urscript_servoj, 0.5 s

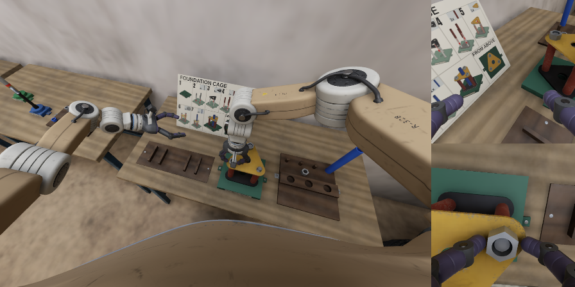R joints 77 4 -109 75 -67 -8 90, 377 -103 173, 1 0 -100, 31 95 0, 36, tips 0 -26 146, 0 26 146. L joints 49 18 -31 38 -68 5 94, 522 109 252, 25 -83 -50, -96 -28 0, 83, tips 0 50 146, 0 -50 146. Torso joints 730. Base. Head -5 57. Camera 86 -5 774, 54 -5 -84, -9 -100 0
servoj([1.3514, 0.0735, -1.9061, 1.3140, -1.1733, -0.1352, 1.5713]) # right
rq_move(183) # right
set_thumb([0.000, -0.026, 0.146]) # right
set_index([0.000, 0.026, 0.146]) # right
servoj([0.8570, 0.3091, -0.5335, 0.6678, -1.1902, 0.0857, 1.6460]) # left
rq_move(87) # left
set_thumb([0.000, 0.050, 0.146]) # left
set_index([0.000, -0.050, 0.146]) # left
set_torso([0.730])
set_base([0.000, 0.000, 0.0000])
set_head([-0.0880, 0.9963])

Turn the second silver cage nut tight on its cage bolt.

servoj([1.4674, 0.0207, -2.1291, 1.3671, -1.0005, -0.0067, 0.6297]) # right
rq_move(178) # right
set_thumb([0.000, -0.028, 0.146]) # right
servoj([0.8583, 0.3081, -0.5359, 0.6624, -1.1891, 0.0883, 1.6429]) # left
set_base([0.000, 0.000, 0.0004])
set_head([-0.0888, 0.9945])
